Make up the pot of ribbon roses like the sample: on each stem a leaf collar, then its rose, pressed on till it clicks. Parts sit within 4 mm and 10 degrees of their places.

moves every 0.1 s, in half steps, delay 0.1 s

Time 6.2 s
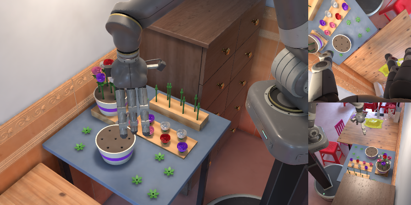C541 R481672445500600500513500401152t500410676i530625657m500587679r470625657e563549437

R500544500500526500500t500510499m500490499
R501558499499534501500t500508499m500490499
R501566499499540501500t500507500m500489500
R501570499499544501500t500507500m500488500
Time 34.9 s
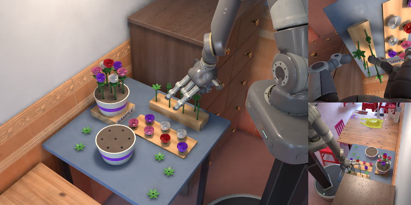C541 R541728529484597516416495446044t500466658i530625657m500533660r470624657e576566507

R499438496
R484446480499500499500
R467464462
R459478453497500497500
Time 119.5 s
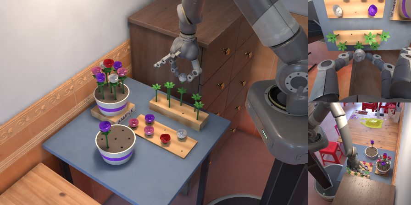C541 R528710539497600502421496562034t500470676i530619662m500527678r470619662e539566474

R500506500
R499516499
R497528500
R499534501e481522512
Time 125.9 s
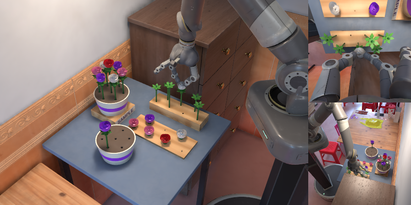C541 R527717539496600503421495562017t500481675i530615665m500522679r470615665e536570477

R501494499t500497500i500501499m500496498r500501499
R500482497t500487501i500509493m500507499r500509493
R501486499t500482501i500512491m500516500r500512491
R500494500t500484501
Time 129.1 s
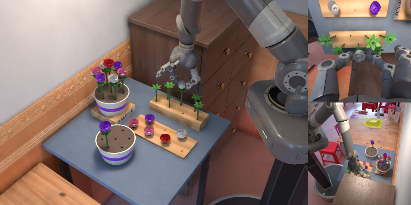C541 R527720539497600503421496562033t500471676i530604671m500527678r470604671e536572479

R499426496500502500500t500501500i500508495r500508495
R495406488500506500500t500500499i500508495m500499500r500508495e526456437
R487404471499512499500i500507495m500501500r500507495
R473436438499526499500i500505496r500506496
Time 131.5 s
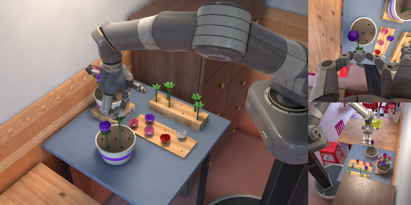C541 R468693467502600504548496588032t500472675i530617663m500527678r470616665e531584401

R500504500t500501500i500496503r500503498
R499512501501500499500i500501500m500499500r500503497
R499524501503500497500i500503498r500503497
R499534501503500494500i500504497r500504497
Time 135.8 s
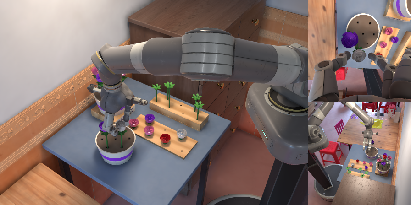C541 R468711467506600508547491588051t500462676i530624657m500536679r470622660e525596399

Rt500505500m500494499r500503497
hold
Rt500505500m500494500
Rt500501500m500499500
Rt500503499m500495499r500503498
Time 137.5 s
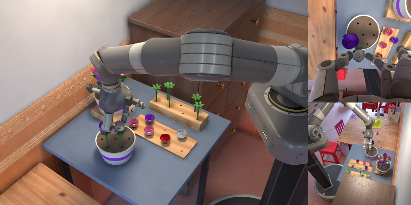C541 R467711468506600508547490588035t500469675i530610668m500527677r470612668e524597399

Rt500494500i500503498m500507500r500504497
Ri500508494m500507500
Ri500510492r500505496
Ri500509493r500511491
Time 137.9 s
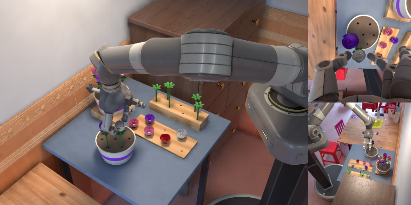C541 R467711468506600508547491588047t500463675i530616664m500534678r470612667e524597399

Ri500506495
Ri500504497
hold
Rr500505496
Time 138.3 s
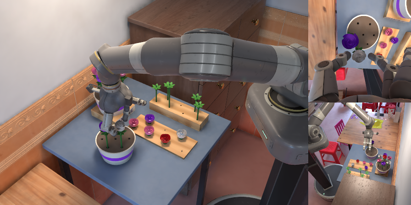C541 R467711468506600508547491588050t500462675i530624658m500535678r470621661e524597399

hold
hold
R500488500
R500474500
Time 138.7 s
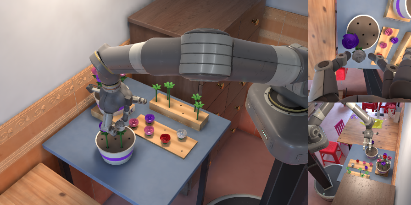C541 R467711468506600508547490588050t500462675i530624657m500536678r470624657e524597399

R500452500
R501438504500504500500
R505446526501520501500
R511470550503540506500
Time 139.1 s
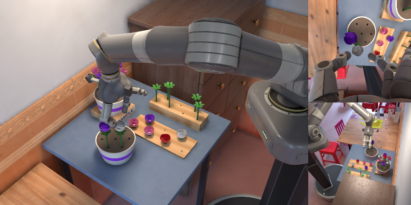C541 R467700469505600508550491586050t500462675i530624657m500535678r470625657e527591399

R513516567504552507500
R514558574505558509500e457562510
R516576576507560510500e453576511
R514576574508558509500e456580514
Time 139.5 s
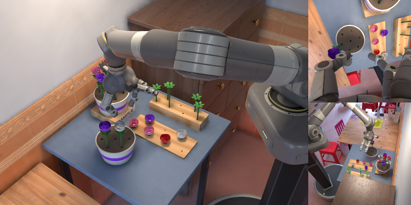C541 R470706484503600509581492558050t500462675i530624657m500536678r470625657e522598402

R516574576510558507500
R516574576511560506500
R514574574511560506500
R513572570510554505500
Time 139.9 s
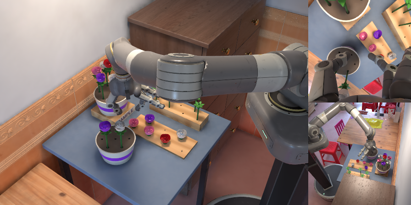C541 R474723501504599515599494515050t500462675i530624657m500536678r470625657e512616407

R511570553508542503500
R507564534507528502500
R505546517504514502500
R501528507501504501500
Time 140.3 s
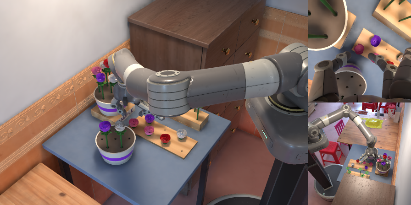C541 R476737511507598518599495486050t500462675i530624657m500536678r470625657e507633413

R501514501
R500504500
hold
hold
R500508500
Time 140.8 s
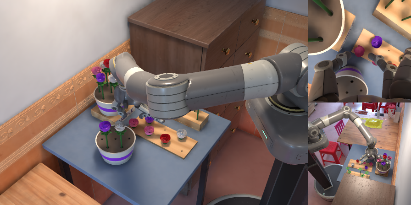C541 R476740512507598519599496485050t500462675i530624657m500536678r470625657e507636414

R501520501
R503536503
R501544504e500540503
R501538501e500534503
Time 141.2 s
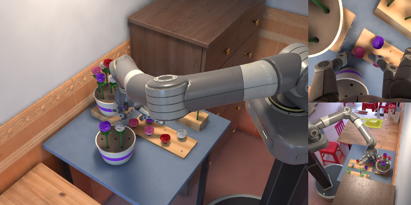C541 R476744512507598519599496485050t500462675i530624657m500536678r470625657e506639415

R500524500
R500512500
hold
hold
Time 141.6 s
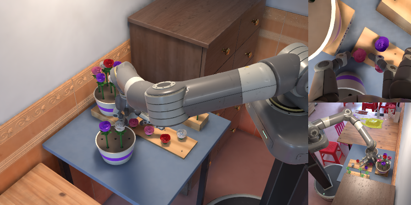C541 R476751512507598519599496485050t500462675i530624657m500536678r470625657e506644416

Rt500503500m500497500
Rt500504500m500496500
Rt500504500
Rt500504500m500496500
Rt500504500m500496500
Rt500501500m500498500r500499501
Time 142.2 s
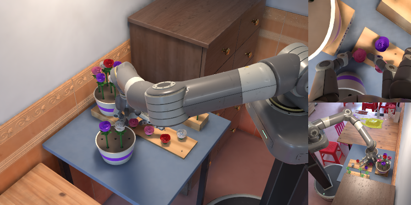C541 R476751512507598519599496485042t500466675i530624657m500531677r470625657e506644416

Rt500504499i500497502m500493498r500496503
Rt500507498i500493506m500489497r500493506
Ri500493506r500493506
Rt500507499i500492506m500490498r500492506
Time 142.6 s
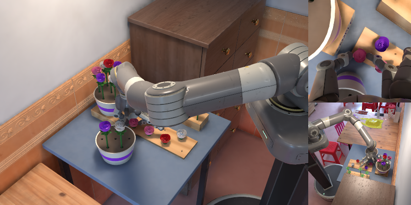C541 R476751512507598519599496485037t500468675i530621660m500529677r470621660e506644416

Rt500507499i500492506r500492506
Ri500492506r500492506
Rt500507499i500492505m500490498r500492505
R500498500i500492505r500492505
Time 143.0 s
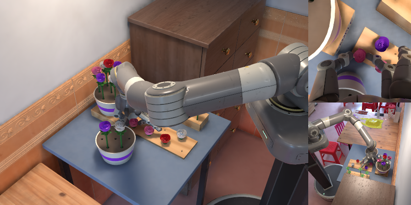C541 R476751512507598519599496485034t500470675i530612667m500527677r470612667e506644416

R500488500
R500474500i500494503m500492498r500493504
R501452501t500504499m500495499r500495502
R507432502t500502499i500498501m500497499r500499500
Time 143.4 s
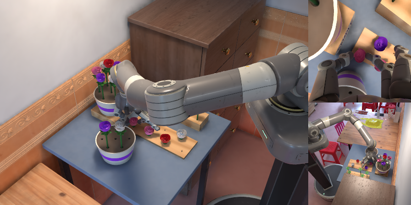C541 R476748512507598519599496485032t500471675i530603672m500526677r470603673e506642415

R527418505t500501500i500503498m500498500r500503498
R549412512i500507496m500499500r500507496
R570418522t500501500i500509494r500509495e507440499
R585430536t500501500i500510494m500499500r500510494
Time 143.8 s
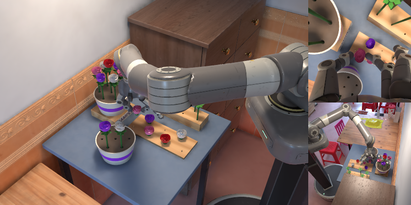C541 R482730514506598519599496485033t500471676i530604672m500527678r470604672e507628413

R587434547t500500499i500509494m500500499r500509494
R581432558t500499500i500507495m500500499r500507495
R570434569i500505496m500499500r500506496
R559434579t500501500i500504497m500498500r500504497
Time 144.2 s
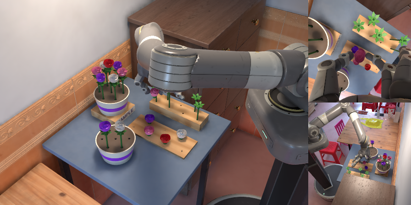C541 R500715524506598519599497485034t500470675i530615665m500528677r470615665e508615418

R548438587501502499500t500505499i500500501m500493499r500499500
R538450585t500506499i500492506m500491498r500497503
R523498560t500504499i500492506m500494498r500497502
R510544532i500494504m500496499
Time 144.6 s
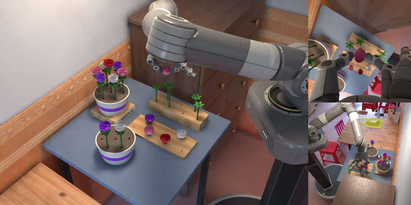C541 R511702542506598519599496485032t500471675i530616664m500526677r470614666e508605434

R501550510t500502500i500497502m500498500r500499501
R500534500r500498501
R501516499t500501500i500501499m500499500r500501499
Ri500504497r500504497
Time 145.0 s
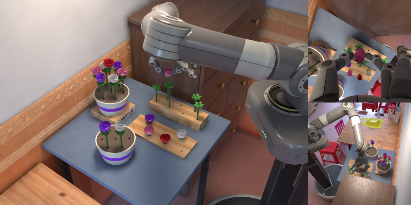C541 R512710546507598519599496485032t500471676i530610669m500527678r470613667e505610440

Ri500506496m500499500r500504497
Ri500506496r500503497
R500500500t500500499i500505496r500503498
R500506503t500499500i500504497m500499499r500504497
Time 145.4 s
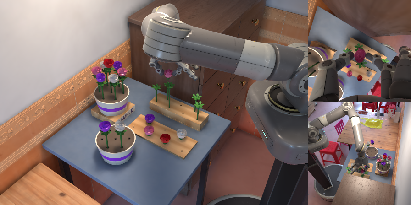C541 R513711546507598519599496485033t500471676i530615665m500527678r470616664e505611440

R501514507i500503497
R503524509i500503498r500503497
R502532511t500501500e492526515
R503528509i500501499e494522511
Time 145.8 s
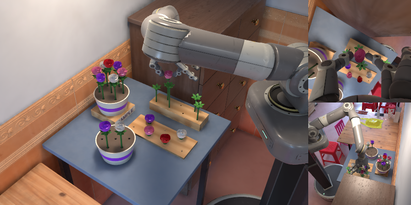C541 R513714547507598519599496485034t500470676i530620661m500527678r470617663e505613441

R500518503i500502498e497514506
R500508500
hold
R500504500
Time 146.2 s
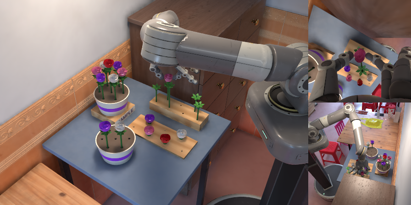C541 R513718549507598519599496485034t500470676i530619662m500527678r470618663e504616443

R500506500
R500506500
R500506500m500499500
R500508500
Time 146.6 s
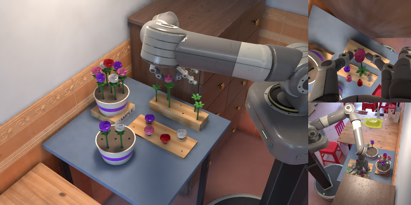C541 R513720549507598519599496485034t500470676i530619662m500527678r470618663e504617443

R500506500
hold
hold
hold
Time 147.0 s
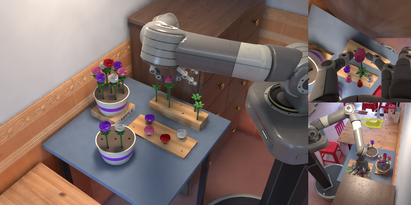C541 R513721549507598519599496485034t500470676i530619662m500528678r470618663e503618443

R500502500
R500506500i500503498m500499500r500504497
Rt500501500i500501499r500502499
Rt500499500i500499500m500501500r500499500
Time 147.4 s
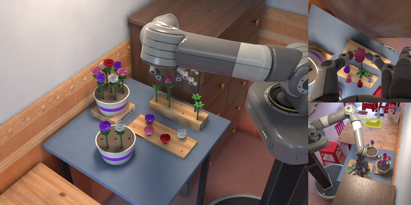C541 R513721549507598519599496485034t500470676i530621661m500528678r470619662e503618443

Rt500497500i500499501m500502500
Rt500496500i500497502m500504500
Rt500495500i500497503m500505500
Rt500496500i500503498r500507495
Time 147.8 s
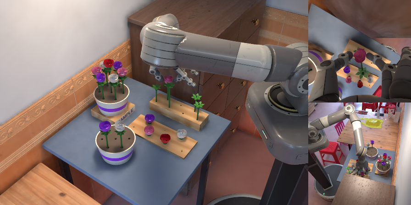C541 R513721549507598519599496485040t500467676i530618663m500531678r470612667e503618443

Rt500497500i500506495m500503500r500505496
Rr500505496
Ri500504496r500505496
R500498500
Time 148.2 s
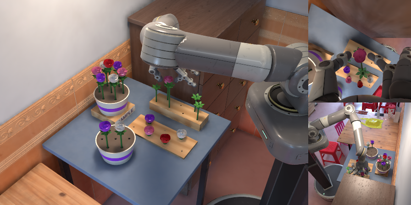C541 R513721549507598519599496485047t500464676i530621660m500534678r470614666e503618443

R501486499i500504496
R501472499t500503500i500504496m500496500r500508493
R500468500i500503497m500496499r500506494
R500470500t500503500i500504496m500497500r500506495
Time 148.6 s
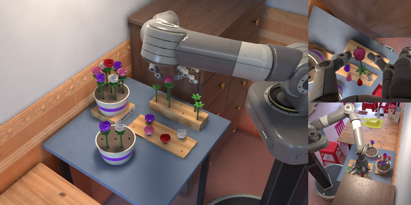C541 R513717548507598519599496485044t500465676i530621661m500533678r470620661e504616443

R499482501t500502500i500504496m500497500
Rt500505499i500502498m500493499r500501499
R500500500t500501500i500503497m500500501r500503497
Rt500503500i500505495m500498500
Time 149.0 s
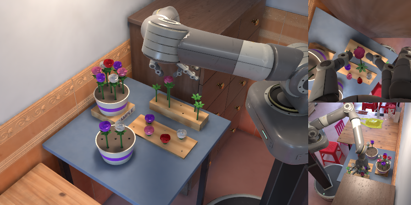C541 R513714549507598519599496485035t500468675i530619662m500527677r470621660e505613442

Rt500511500m500490500
Rm500489500
Rt500502499i500506495m500496499r500503497
Rt500502500m500498500r500504496
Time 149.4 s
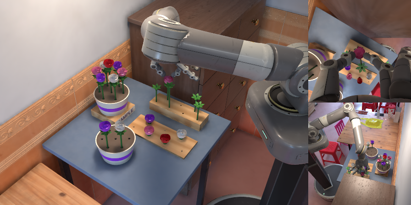C541 R513714548507598519599496485019t500477676i530619662m500519678r470621660e504613442

Rm500498500r500504497
Rt500505499i500501499m500493498r500502498
Rt500501500i500501499m500501500r500503497
Rt500502499m500497499r500501499
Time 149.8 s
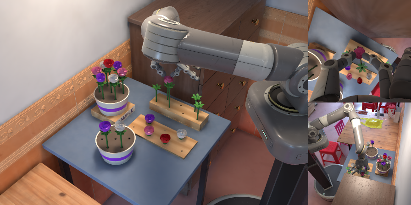C541 R513714548507598519599496485014t500479675i530623658m500516677r470622659e504613442

Rt500501501m500502502r500502498
Rt500501500i500499500m500498500r500501500
Rt500504499i500497503m500494498r500495504
Rt500500501i500501499m500499500r500500499
R500506500t500500501m500503501r500502498
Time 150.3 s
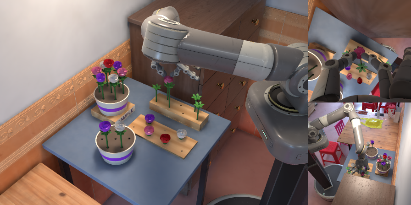C541 R513714548507598519599496485009t500481675i530623658m500513676r470620661e504613442

R500512500r500505496
R500512500i500503497r500505496
R500510500i500504496r500504496
R500510500r500502498
